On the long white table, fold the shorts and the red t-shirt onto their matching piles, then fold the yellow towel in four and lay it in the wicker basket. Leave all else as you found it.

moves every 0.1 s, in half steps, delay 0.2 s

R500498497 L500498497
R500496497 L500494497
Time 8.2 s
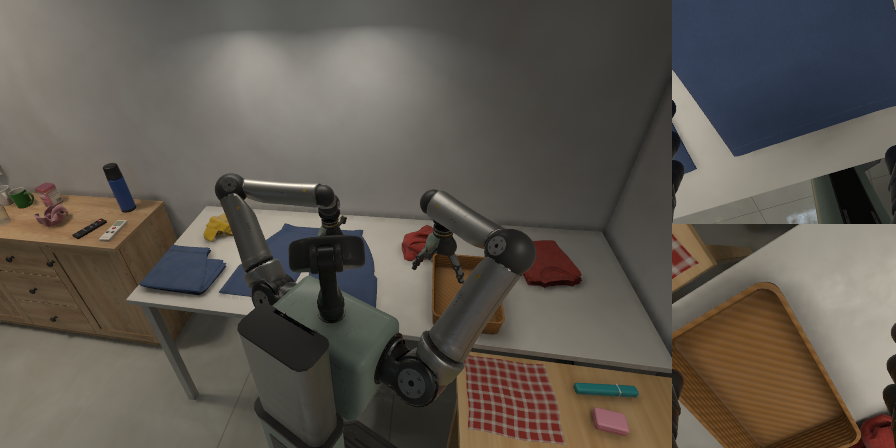C536 R569715482500600501420500560126t500425645i523574647m500574647r477574647e583636406 L482732523500600500580500440126t500576645i523426647m500426647r477426647e410646507

R500486497e500488503 L500486497e504488502
R500474497e501476501 L500474497e503474503
R500464497e503464503 L500464497e503464503
R499456496e500458503 L500454497e503456500
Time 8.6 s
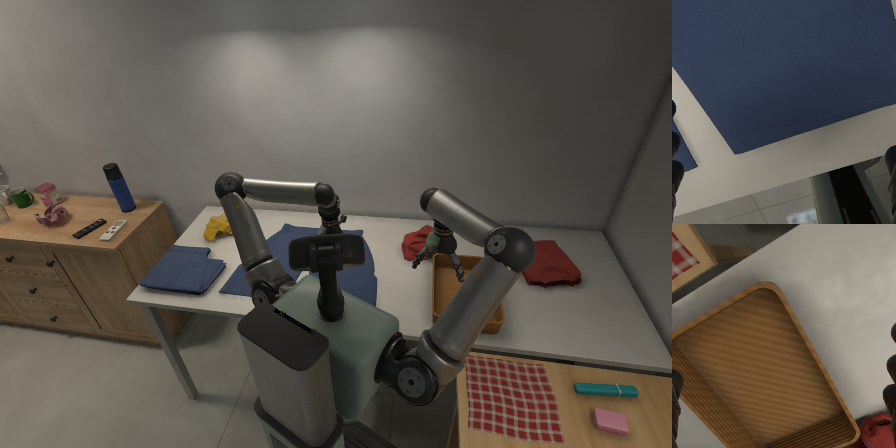C536 R569712482500600501420500560126t500425645i523574647m500574647r477574647e583633406 L483729523500600499580500440126t500576645i523426647m500426647r477426647e410643507

R500446497e496454501 L500446497e503452497
R500448497e496456501 L500448497e503454497
R500454497e499460501 L500454497e503458500
R500458497e500462503 L499458499e503460500
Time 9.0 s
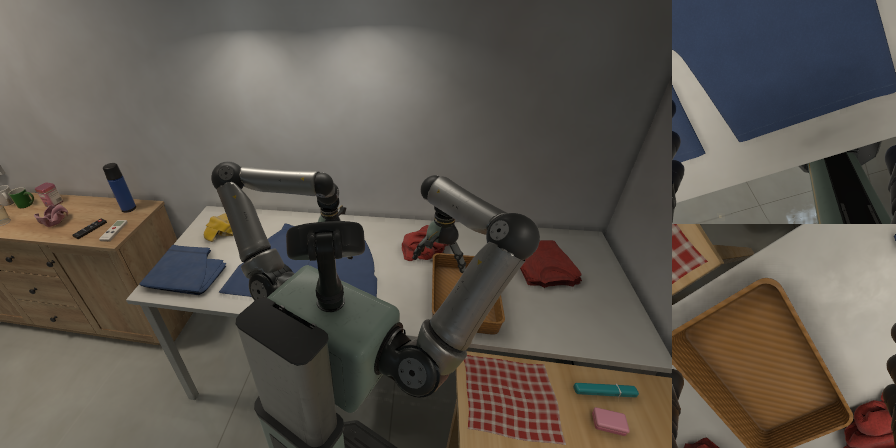C536 R569701482500600501420500560126t500425645i523574647m500574647r477574647e583623406 L482719523500600499580500440126t500576645i523426647m500426647r477426647e410633507

R500462497e501462504 L500460497e504460502
R500460497e500460503 L500460497e504460502
R500458497e500460503 L500458497e504460502
R500456497e500460503 L500456497e504458502
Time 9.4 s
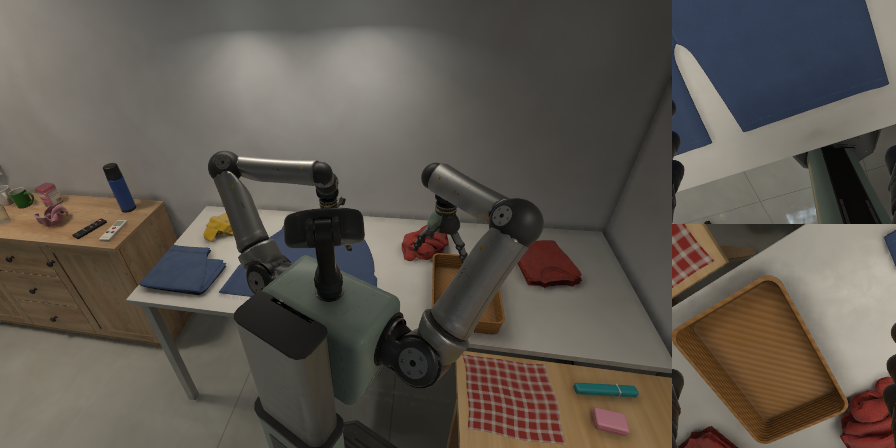C536 R569693482500600500420500560126t500425645i523574647m500574647r477574647e583614406 L482710523500600499580500440126t500576645i523426647m500426647r477426647e410624507

R500460497e500460503 L500458497e504458502
R500460497e501460504 L500460497e504460502
R500458497e500462503 L500458497e504460502
R500458497e500462503 L500458497e504460502
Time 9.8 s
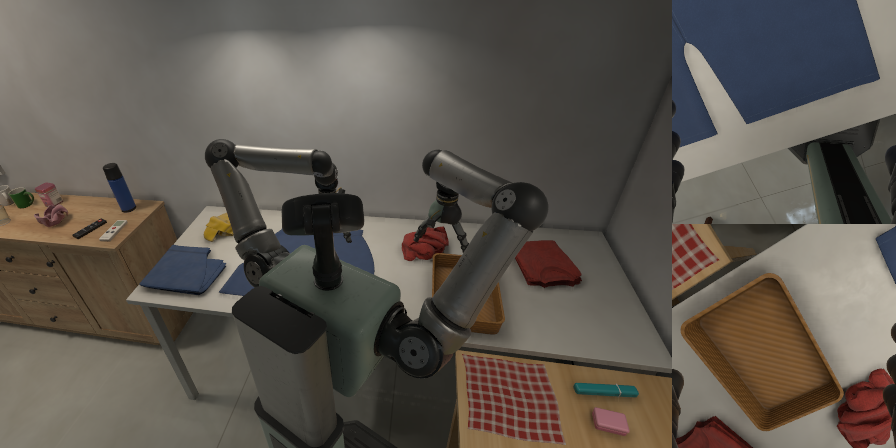C536 R569684482500600500420500560126t500425645i523574647m500574647r477574647e583605406 L482701523500600499580500440126t500576645i523426647m500426647r477426647e410615507

R500462497e500462503 L500460497e503460503
R500460497e501460504 L500460497e503460503
R500464497e503462503 L500462497e504460504
R500472497e507466505 L500472497e504464507
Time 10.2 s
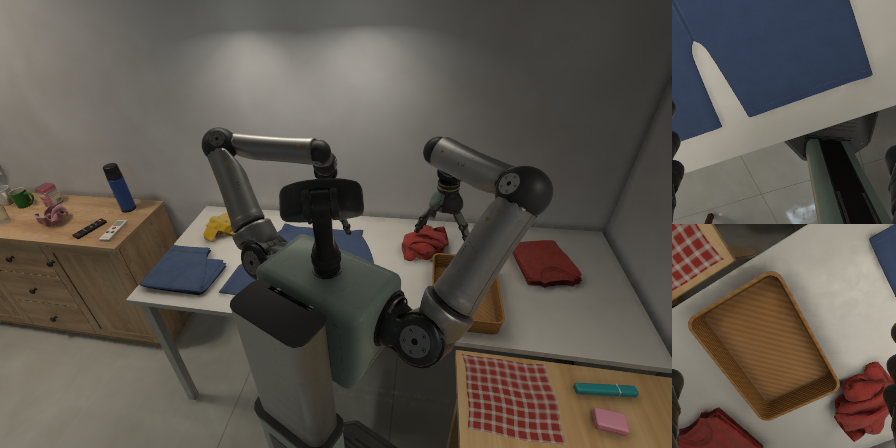C536 R569675482500600500420500560126t500425645i523574647m500574647r477574647e583596406 L482692523500600499580500440126t500576645i523426647m500426647r477426647e410606507

R499484496e504480504 L500484497e504478504
hold
hold
hold
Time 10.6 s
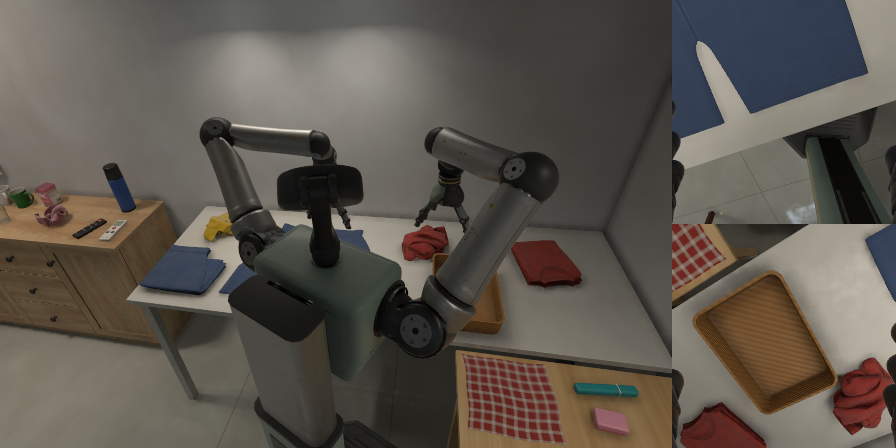C536 R569672482500600500420500560126t500425645i523574647m500574647r477574647e583592406 L483689523500600499580500440126t500576645i523426647m500426647r477426647e410602507

R500496497
L499496496
B500501500
B498506499
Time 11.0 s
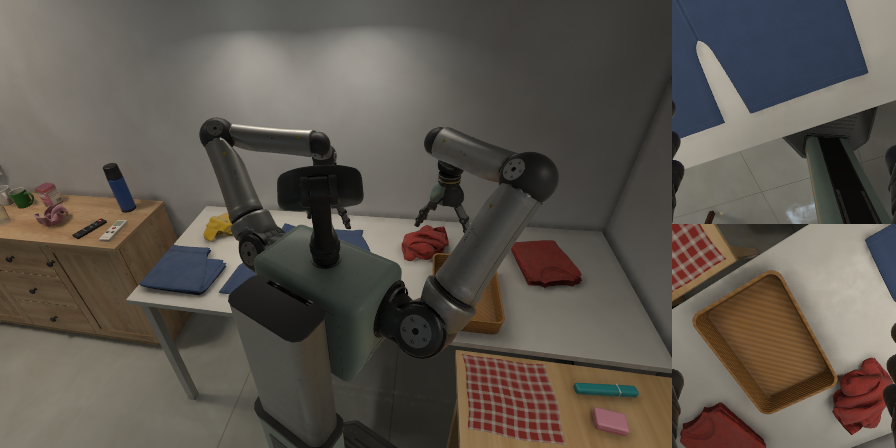C536 R569671482500600500420500560126t500425645i523574647m500574647r477574647e583592406 L482688523500600499580500440126t500576645i523426647m500426647r477426647e410602507

B496513497
B493521495
B491528494
B489535493
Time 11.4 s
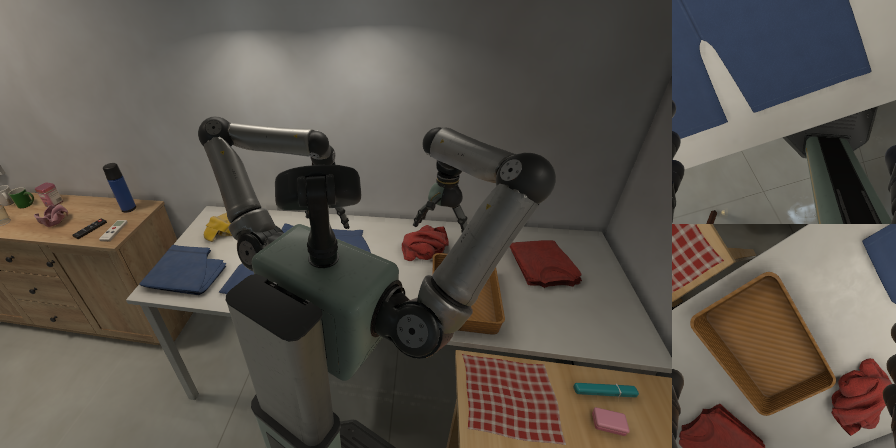C536 R566671483499600501420499561126t500425645i523574647m500574647r477574647e578592407 L479688524499600500580500440126t500576645i523426647m500426647r477426647e406601510

B488541492
B486547490
B484552489
B482556488
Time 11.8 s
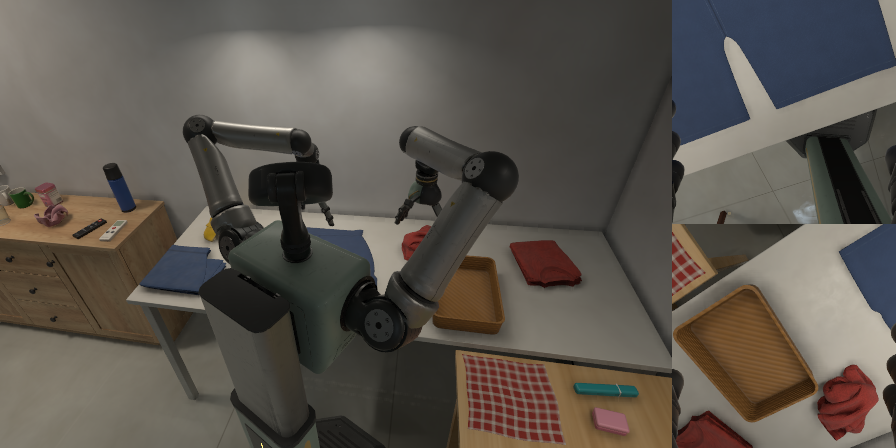C536 R550671487500600501422499562126t500425645i523574647m500574647r477574647e561592411 L465688531499600500578500438126t500576645i523426647m500426647r477426647e391602518

B482560488
B481563487
B480566486
B479567486
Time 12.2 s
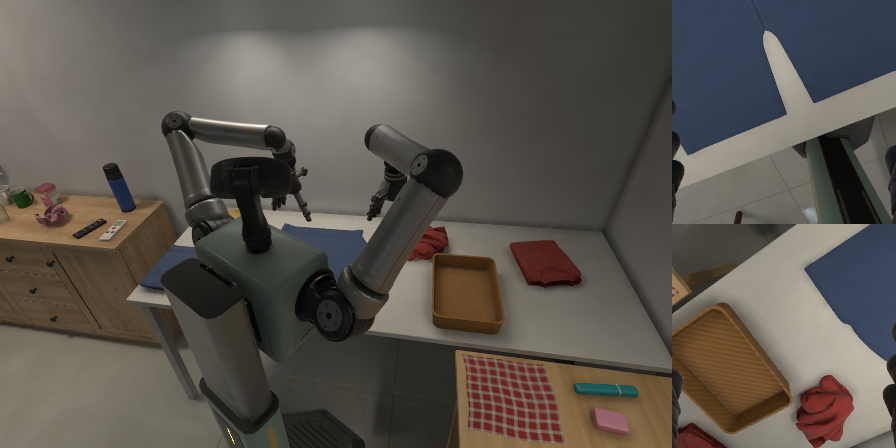C536 R527671494500600501424499565126t500425645i523574647m500574647r477574647e536592417 L444688541499600500576500435126t500576645i523426647m500426647r477426647e370601530

B479567486
B479568486
B480567486
B481564487
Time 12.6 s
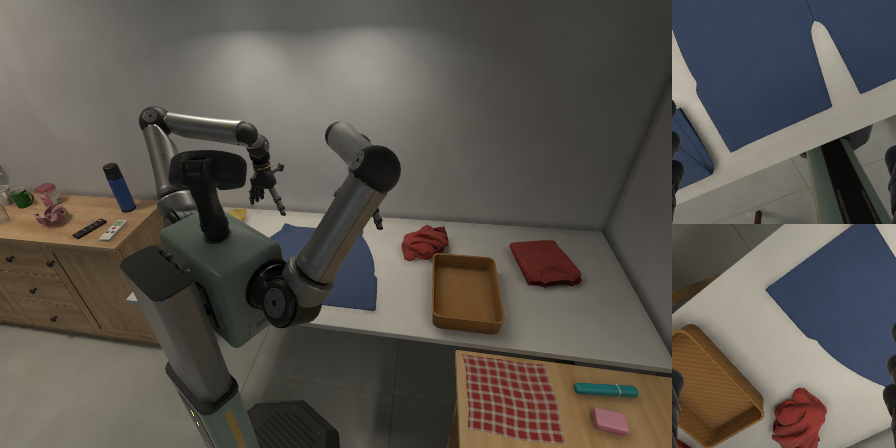C536 R502671503500600500427500569126t500425645i523574647m500574647r477574647e507592426 L420688553500600499573500432126t500576645i523426647m500426647r477426647e347601546

B481562487
B482558488
B483554489
B485550490
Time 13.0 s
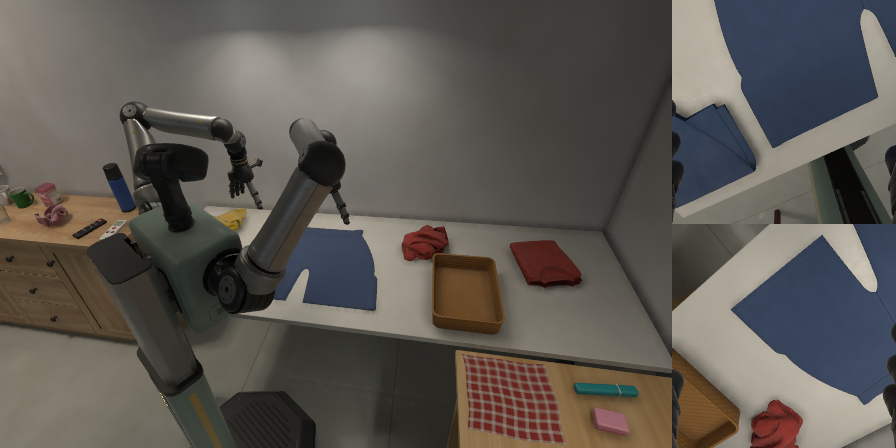C536 R479671512500600500430500571126t500425645i523574647m500574647r477574647e481592435 L399689566500600499570500429126t500576645i523426647m500426647r477426647e326601561

B486545490
B488539492
B490532494
B492526495
